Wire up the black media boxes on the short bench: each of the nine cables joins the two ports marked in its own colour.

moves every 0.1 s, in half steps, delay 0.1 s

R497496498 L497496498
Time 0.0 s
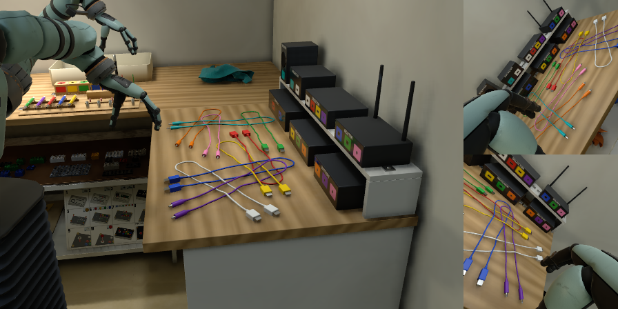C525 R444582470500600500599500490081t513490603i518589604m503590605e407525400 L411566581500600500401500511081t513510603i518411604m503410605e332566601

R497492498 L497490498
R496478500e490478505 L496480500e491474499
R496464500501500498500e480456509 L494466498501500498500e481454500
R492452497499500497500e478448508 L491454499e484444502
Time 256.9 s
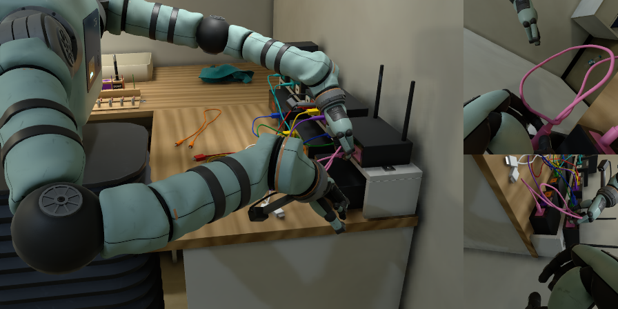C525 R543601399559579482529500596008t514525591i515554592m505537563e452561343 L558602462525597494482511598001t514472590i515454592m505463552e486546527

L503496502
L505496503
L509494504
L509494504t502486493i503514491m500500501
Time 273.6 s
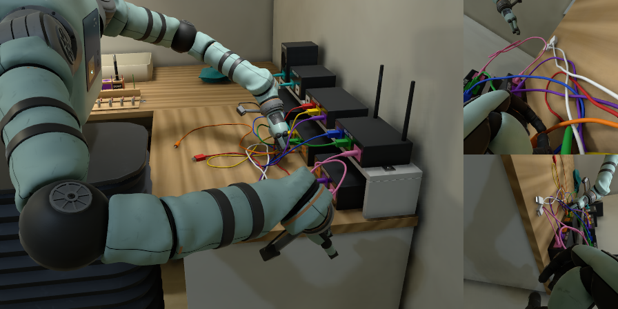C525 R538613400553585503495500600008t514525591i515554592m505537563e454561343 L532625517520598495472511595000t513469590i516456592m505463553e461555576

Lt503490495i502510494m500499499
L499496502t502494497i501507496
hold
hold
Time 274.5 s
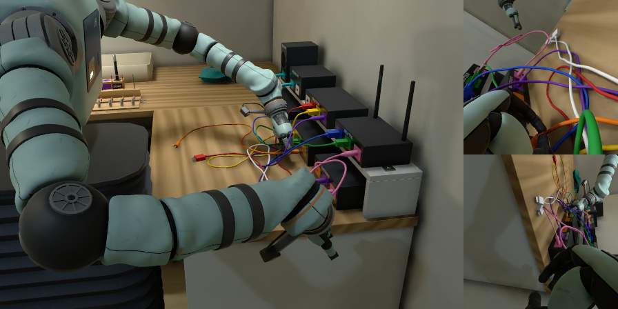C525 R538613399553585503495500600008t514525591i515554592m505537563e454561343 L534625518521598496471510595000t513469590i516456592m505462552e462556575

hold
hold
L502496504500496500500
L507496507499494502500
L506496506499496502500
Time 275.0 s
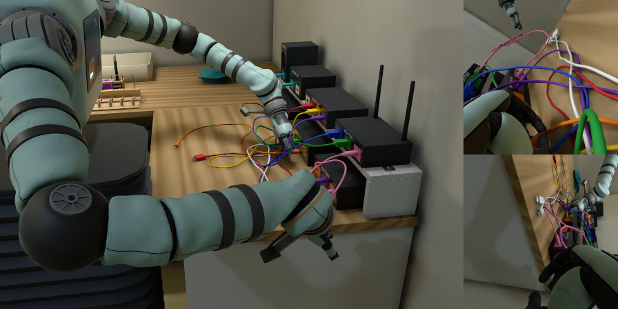C525 R538613399553585503495500600008t514525591i515554592m505537563e454561343 L534625518521598496470510595000t513469590i516456592m505462552e462555575

L502496501500498500500
R497496501 L502496501
L503496502
L507496500
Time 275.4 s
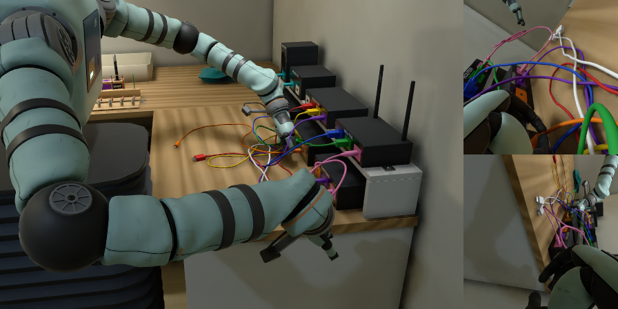C525 R538613399553585503495500600008t514525591i515554592m505537563e454561343 L535625519520598496468510594000t513469590i516456592m505462552e462555575

L510496499
L512496500t502492496i501508495
L512496500t502490495i502509494
L509498501t502489495i501510493
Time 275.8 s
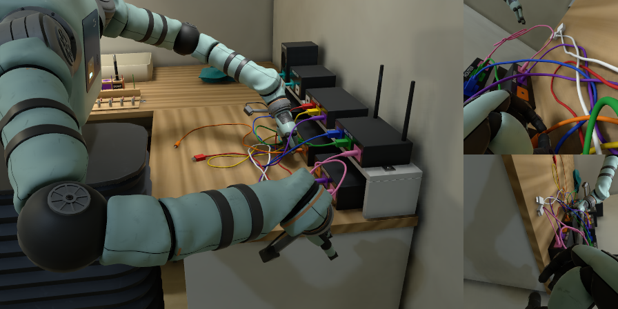C525 R537613399553585503495500600008t514525591i515554592m505537563e454561343 L537625519520598496468510594000t514470590i517456592m505462552e463556573

Lt501487493i500511492
L506496502t501486493i502513491
hold
hold
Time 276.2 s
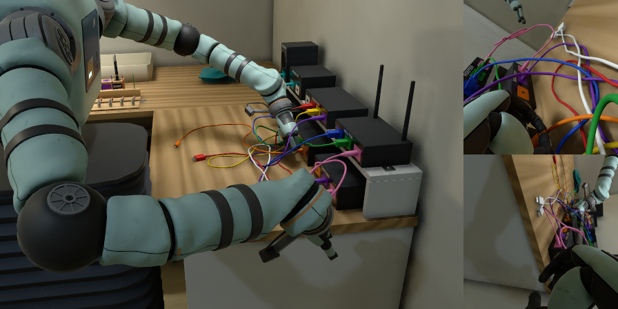C525 R537613399553585503495500600008t514525591i515554592m505537563e454561343 L538625518520598496469510594000t515469590i516457592m505462552e464556573

L509496504
L512496503
L514496504
L514496504
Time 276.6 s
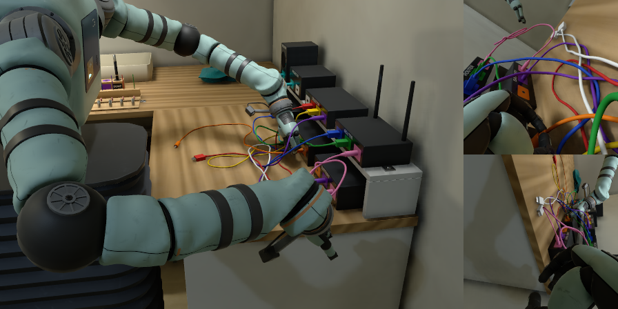C525 R537613399553585503495500600008t514525591i515554592m505537563e454561343 L538625519520598496468510594000t515469590i516457592m505462552e464557572

hold
hold
L504496500
L501496498
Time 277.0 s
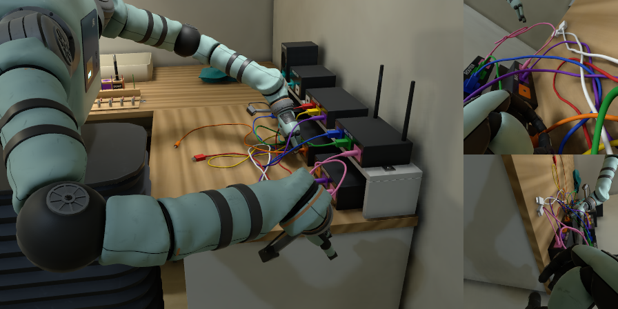C525 R537613399553584503495500600008t514525591i515554592m505537563e454561344 L539625519520598496469510594000t515469590i516457592m505462552e464557572

hold
L500496500
hold
hold
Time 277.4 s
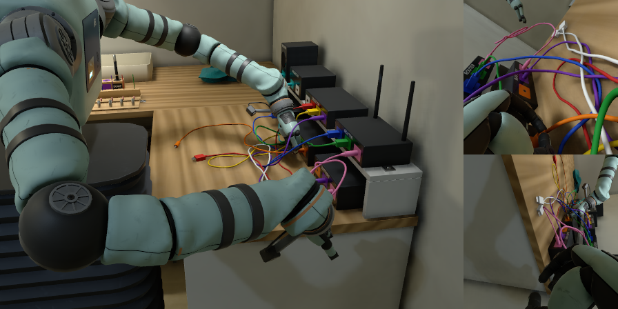C525 R538613399553585503495500600008t514525591i515554592m505537563e454561343 L539625519520598496468510594000t514469590i516457592m505462552e464557572

Lm500500501
Lt501490495i501508494m500501503
Lt501499499i500498498m500502506
Lt500505501i499491500m500502507
Lt500506501i498490500m500501507
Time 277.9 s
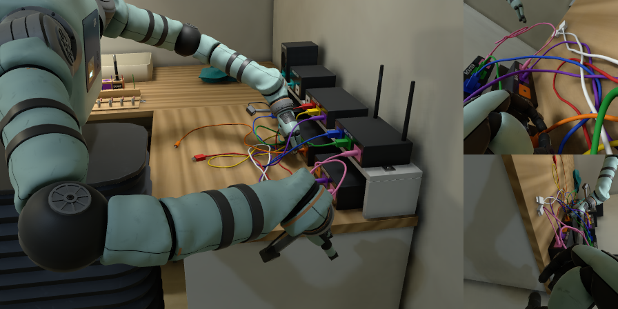C525 R538613399553585503495500600008t514525591i515554592m505537563e454561343 L539625519520598496468510594000t515470590i517455591m505463556e464556572

Lt499506501i497491501m500499506
Lt500504500i499496500
Lt500503500
Li500501500
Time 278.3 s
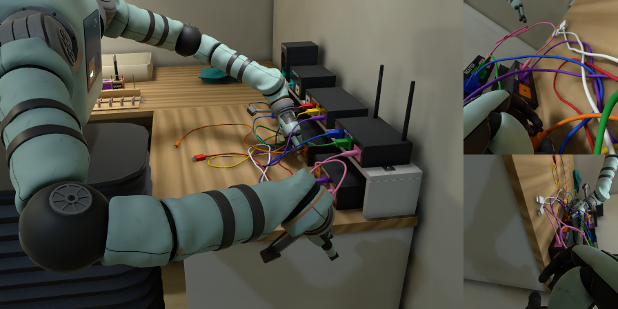C525 R538613399553585503495500600008t514525591i515554592m505537563e454561343 L539625519520598496468510594009t515476590i515445592m505463563e464556572

hold
L496492500
L482468498m500500499
L461444498500502500500t500499500
L431436501500510500500t500498500e472446551
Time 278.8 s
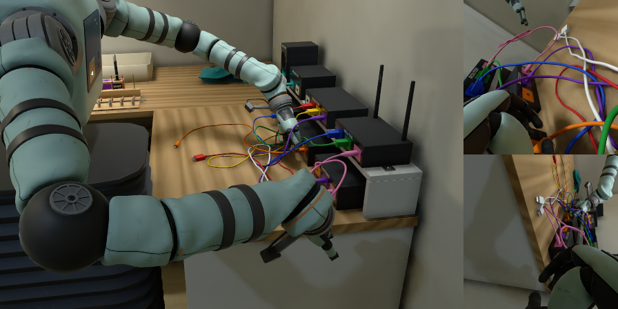C525 R538613399553585503495500600008t514525591i515554592m505537563e454561343 L537620518521598496468510594010t515477591i515446592m505463563e463554574

L407442507500520500500e458450554
L402462520499540497500e448480547
L406484535499558497500e450504537
L415498540498564499500
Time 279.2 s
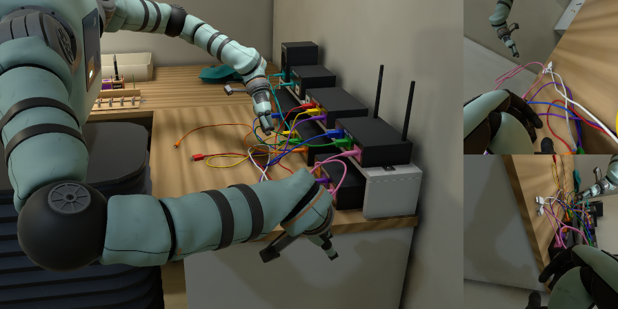C525 R537613399553585503495500600008t514525591i515554592m505537563e454561343 L517611521521597492490510599008t515475591i515446592m505463562e454545585

L423504543498566499500
L424506544498568499500
L424506544499568497500
L424508544499568497500
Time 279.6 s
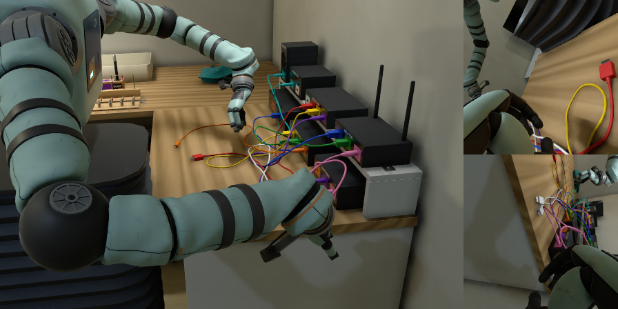C525 R538613399553585503495500600008t514525591i515554592m505537563e454561343 L500612529517597482539510592008t515475591i515446592m505463562e446546590

L424508544498566499500e491492506
L424506544496566500500
L424506544496568500500
L424508544498568499500
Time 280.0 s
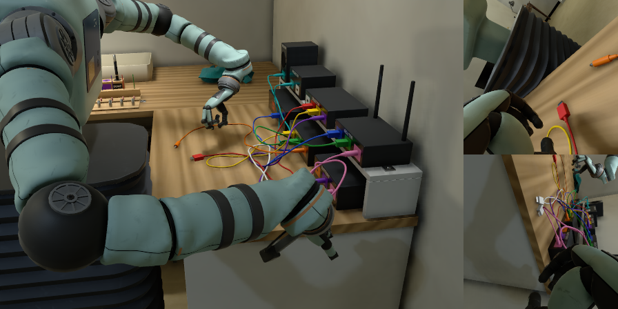C525 R538613399553585503495500600008t514525591i515554592m505537563e454561343 L484614538508596474578510562008t515475591i515446592m505463562e442545592

L423508546498566499500
L423508546497566501500
L424508544497566501500
L431514541497562501500
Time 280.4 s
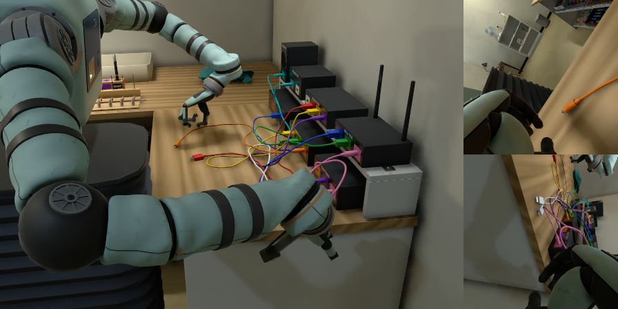C525 R538613399553585503495500600008t514525591i515554592m505537563e454561343 L467616548496596471598510517008t515475591i515446592m505463562e438543595

L438520537496554502500
L459528523499536502500
L479532510500518500500
L493522503
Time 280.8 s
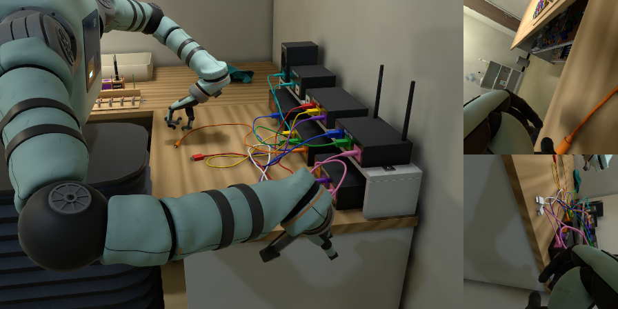C525 R537613399553585503495500600008t514525591i515554592m505537563e454561343 L456621554486595472598510483008t515475591i515446592m505463562e435544596

L497506501
hold
hold
L498514499
L497530498
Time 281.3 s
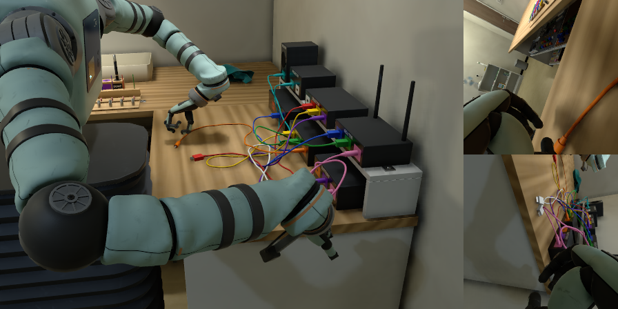C525 R538613399553585503495500600008t514525591i515554592m505537563e454561343 L455623554485595472598510482008t515475591i515446592m505463562e435546595

L497532498
L498526499
L498520499
L497514501
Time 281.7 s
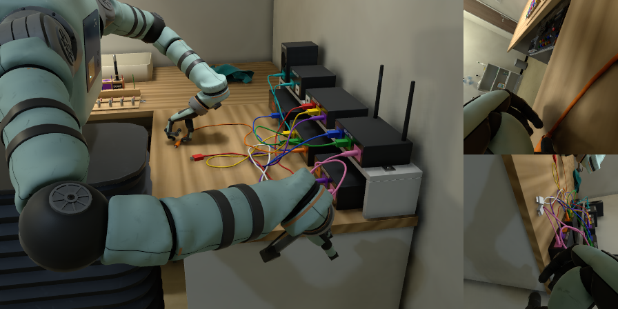C525 R538613399553585503495500600008t514525591i515554592m505537563e454561343 L455630554485595472598510482008t515475591i515446592m505463562e435551594

hold
L496504500
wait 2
Lt501497502i501505500
hold
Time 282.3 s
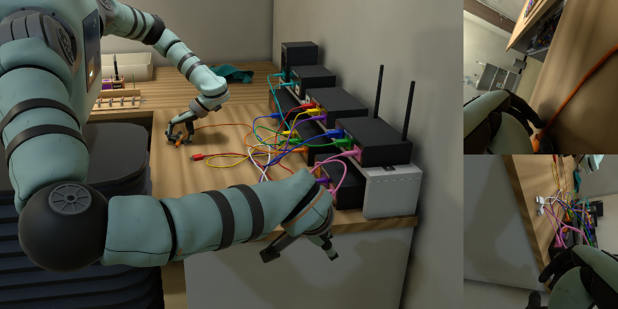C525 R538613399553585503495500600008t514525591i515554592m505537563e454561343 L455632554486595472598509482007t514474589i515446592m505463562e435552593

Li501505500
Lt500498501i500505500
Li500505500
Lt500498501i500505500
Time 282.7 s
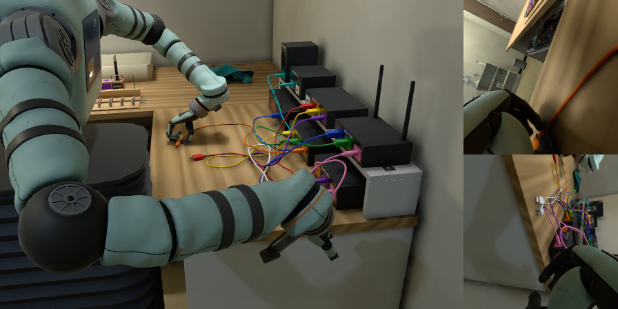C525 R538613399553585503495500600008t514525591i515554592m505537563e454561343 L455632553486595473598509482002t514472590i516452592m505463562e435552593

Lt501497501i501505500
Lt501499499i500502499
Lt501493497i501507496m500500498
Lt502488494i502511493m500500497
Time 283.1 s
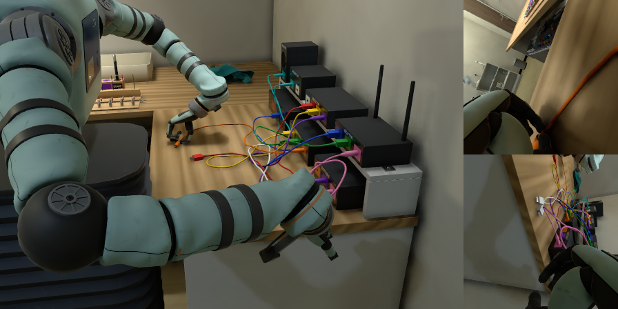C525 R537613399553585503495500600008t514525591i515554592m505537563e454561343 L455632553486595473598510482000t514471590i516455592m505463562e435552593

L497500501t503487494i503512493
L497496501m500500497
L499490502t502488494
L499480502t502489495i502511494m500500497
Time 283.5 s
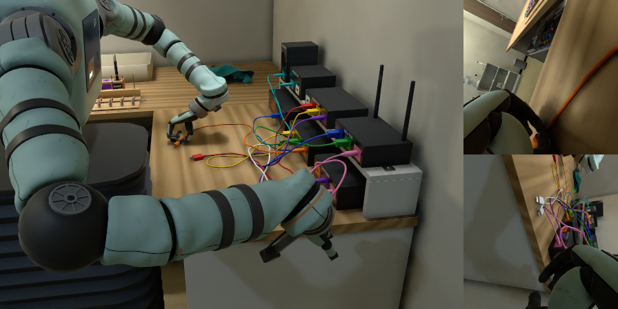C525 R538613399553585503495500600008t514525591i515554592m505537563e454561343 L455632553485595473598510482000t514469589i516456591m505463559e435552593

L498470499t501493497i501507496
L498466499t501495498i501506497m500500497
L498472499
L497486501t501494497m500500498
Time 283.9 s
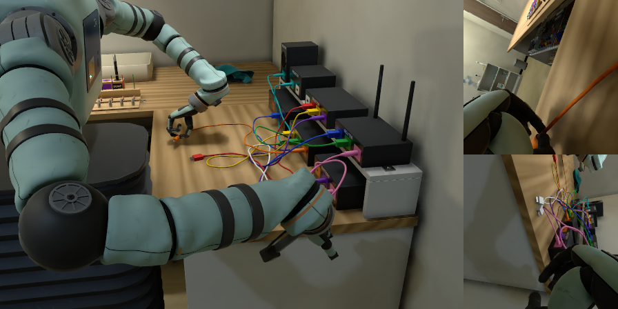C525 R538613399553585503495500600008t514525591i515554592m505537563e454561343 L455626554485595473598510482000t514469590i516456592m505463556e435548595

Lm500500498
hold
hold
L511476483502490501500
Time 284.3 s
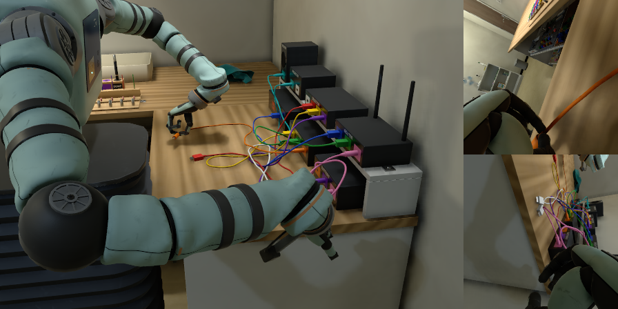C525 R538613399553585503495500600008t514525591i515554592m505537563e454561343 L455625554485595472598510482000t514470590i516456592m505463553e435547595

L527458462502480501500
L547468438500466500500
L565488418500454500500t502492496i502508495m500499499
L571496408502450501500t502491496i502509495
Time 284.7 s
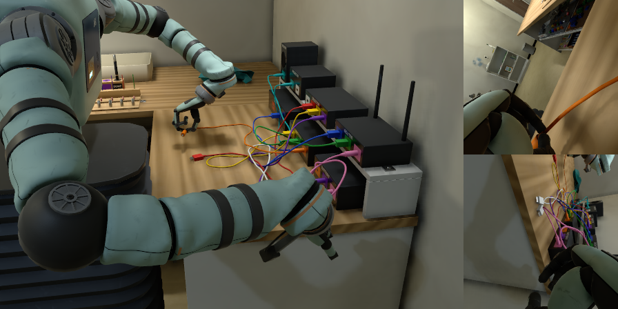C525 R537613399553585503495500600008t514525591i515554592m505537563e454561343 L463619543490595471599510502000t514470590i516456592m505463553e439546594

L572496406503448499500t502489495i502510494e549524465
L572498406501446498500t502488494i502511493e544524464
L572498406501448498500t502487493i503512492
L572498406500448500500t503486492i503513491
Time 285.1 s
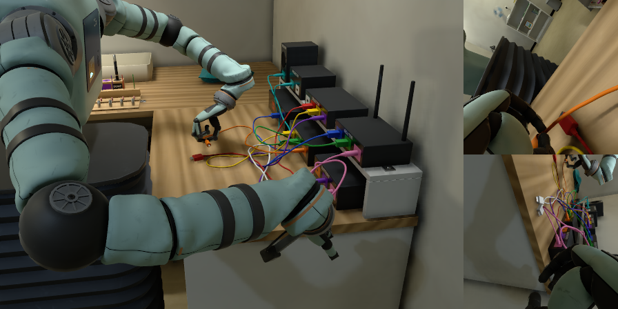C525 R538613399553585503495500600008t514525591i515554592m505537563e454561343 L480620523501596471591511540000t514469590i516456592m505462552e450552586

L572498406498448499500
L572498406499448497500
L572498406501446498500
L573498409500446500500
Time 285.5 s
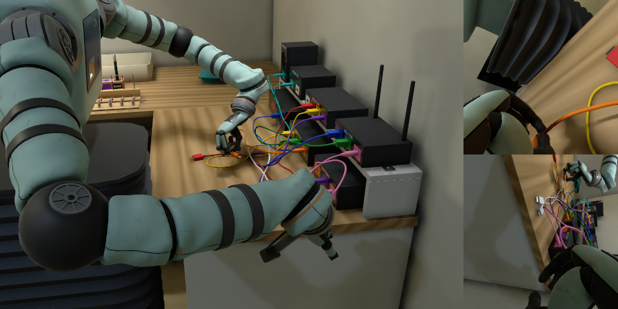C525 R538613399553585503495500600008t514525591i515554592m505537563e454561343 L497620503511596475569511571000t514469590i516456592m505462552e459558577

L573498409500446500500e540510445
L573498409501446498500
L573500416501444498500
L574504448499440497500
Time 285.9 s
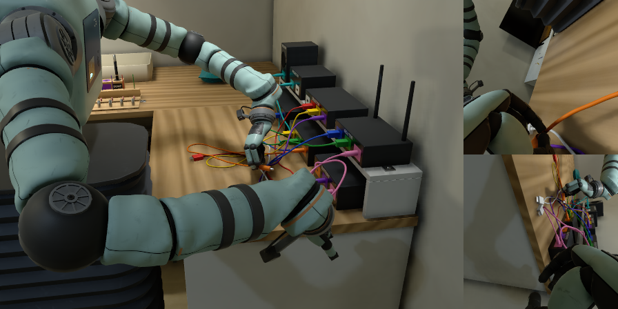C525 R538613399553585503495500600008t514525591i515554592m505537563e454561343 L515620484518597482535510593000t514469590i516456592m505462552e468561564

L572512484499436497500
L566518523499438497500
L559520549499446497500
L548514543499466497500e502496501
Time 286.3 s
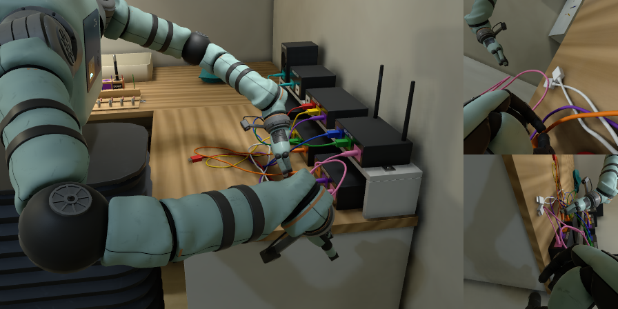C525 R538613399553585503495500600008t514525591i515554592m505537563e454561343 L530623483524597492491510599000t514469590i516456592m505462552e472560559

L540508523498484499500
L525502509t502488494i502512493
Lt502492496i502508495
L499496502501500498500t501494497i501507496
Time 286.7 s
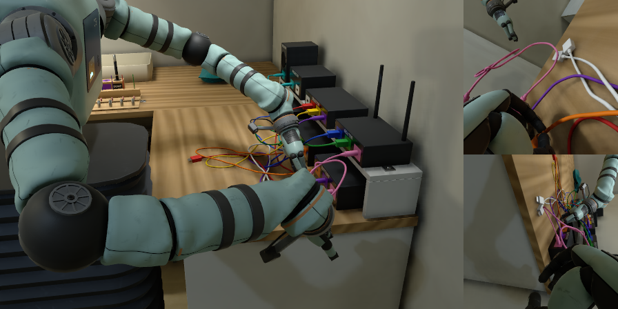C525 R538613399553585503495500600008t514525591i515554592m505537563e454561343 L538625488525597494480511597000t514469590i516456592m505462552e472560558

L496496502
hold
Lt502493497
hold
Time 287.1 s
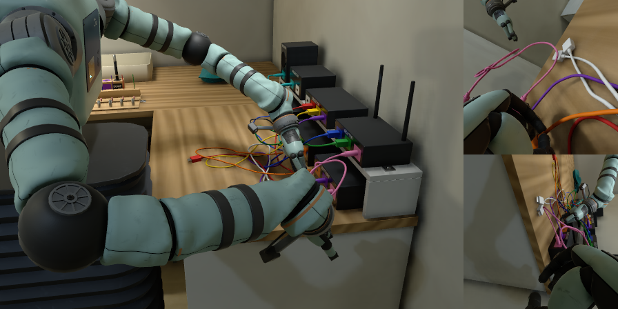C525 R538613399553585503495500600008t514525591i515554592m505537563e454561343 L538625488526596495480511597000t514470590i516456592m505462552e472560558

hold
L498496503
hold
hold
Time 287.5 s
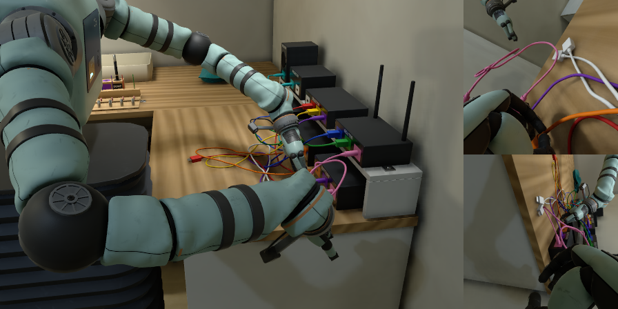C525 R538613399553585503495500600008t514525591i515554592m505537563e454561343 L538625488526596495480511597000t514470590i516457592m505462552e472560558

hold
L502496504500494500500
L508494505500490500500
L507494504
L502496504
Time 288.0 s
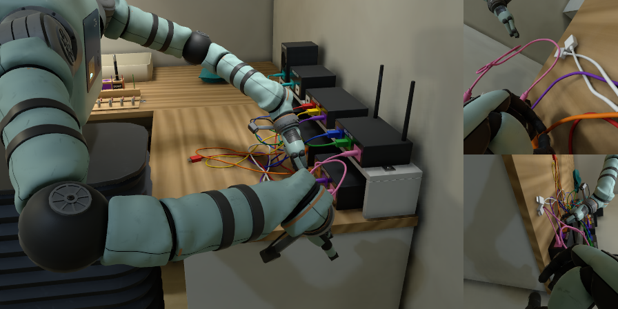C525 R538613399553585503495500600008t514525591i515554592m505537563e454561343 L539625489526597496476511597000t514470590i516457592m505462552e472560558

L502496501
L504496500
L506496502
L509498501
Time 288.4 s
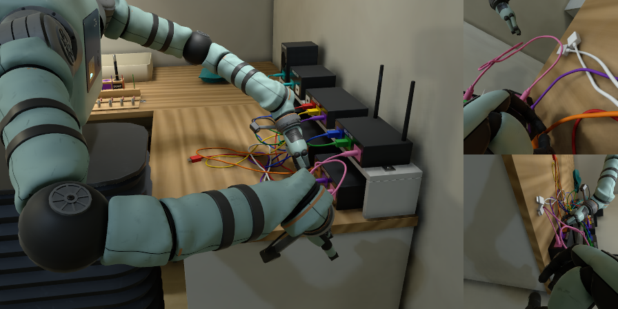C525 R538613399553585503495500600008t514525591i515554592m505537563e454561343 L540625489526597496476511596000t514470590i516457592m505462552e473560557

L512498500t501491496i501508495
L511496502501498498500t501490495i502509494
L508496503t501488494i501510493
L505498503500500500500t501487493i501511492
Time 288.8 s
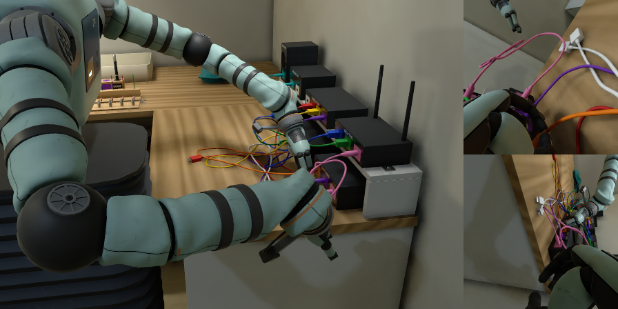C525 R537613399553585503495500600008t514525591i515554592m505537563e454561343 L542625488526596496475510596000t516470590i518457592m505462552e473560556

Lt501486493i502513491
Lt501485492
hold
L507496507
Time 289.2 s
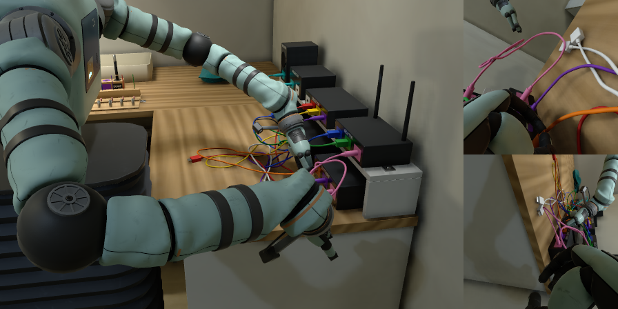C525 R537613399553585503495500600008t514525591i515554592m505537563e454561343 L542625488526596496475510596000t516469590i516456592m505462552e473560556

L509498508
L512498508
L513498506
hold
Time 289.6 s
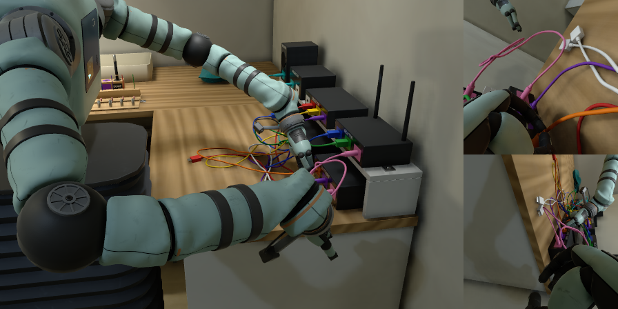C525 R537613399553585503495500600008t514525591i515554592m505537563e454561343 L543625489526596496475510596000t515469590i516456592m505462552e473561555

hold
L505496503
L499496502
hold
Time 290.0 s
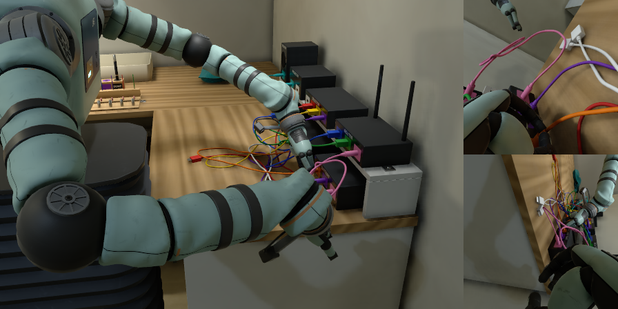C525 R537613399553585503495500600008t514525591i515554592m505537563e454561344 L543625489526596496475510596000t515469590i516456592m505462552e473561555

hold
hold
R497466501
R499434502 Lt501491495i502508494m500501503
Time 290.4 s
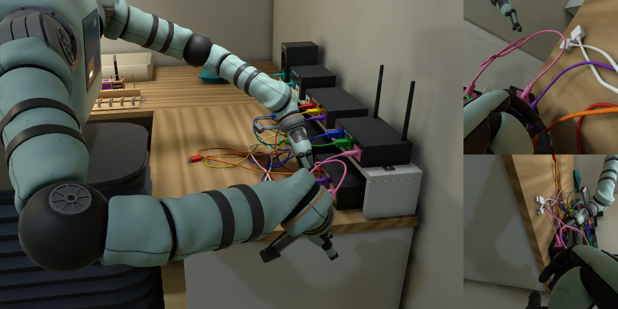C525 R538613399553585503495500600008t514525591i515554592m505537563e454561343 L543625489526596496475510596000t515469590i516456592m505462552e473560555

R499422502 Lt500499499i500498498m500501505
R499426502 L499492502t500505501i499491500m500501508
R499452502 L481474500t500506501i499490500m500500504
L460454500t500506501i499491501
